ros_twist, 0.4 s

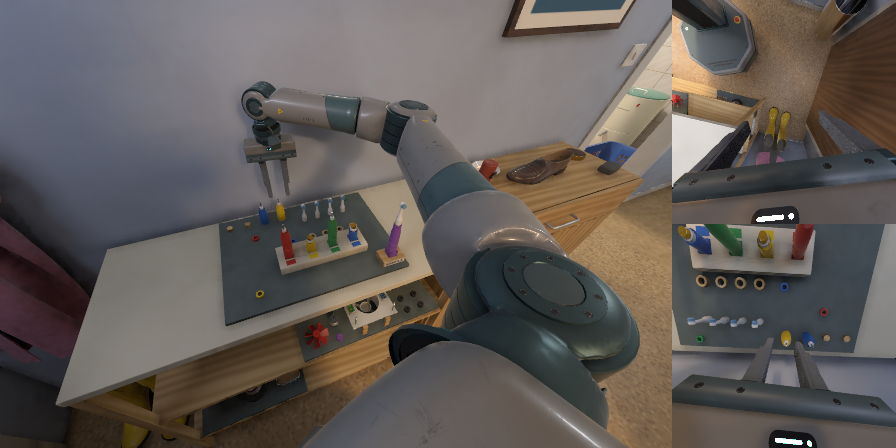R 680 -365 128, 0 0 -100, 49 87 0, 39. L 471 480 256, 0 0 -100, 0 100 0, 128. Base. Head -44 44. Camera 114 -56 594, 51 -50 -70, -70 -72 0

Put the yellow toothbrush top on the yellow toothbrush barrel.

right_twist: {linear: {x: 0.010, y: 0.000, z: -0.017}, angular: {x: 0.01, y: 0.01, z: 0.07}}
right_gripper: {position: 0.039}
left_twist: {linear: {x: -0.001, y: 0.001, z: 0.000}, angular: {x: 0.00, y: 0.00, z: 0.00}}
left_gripper: {position: 0.128}
cmd_vel: {linear: {x: 0.000, y: 0.000}, angular: {z: 0.000}}
head: {pan: 0.00, tilt: 0.00}
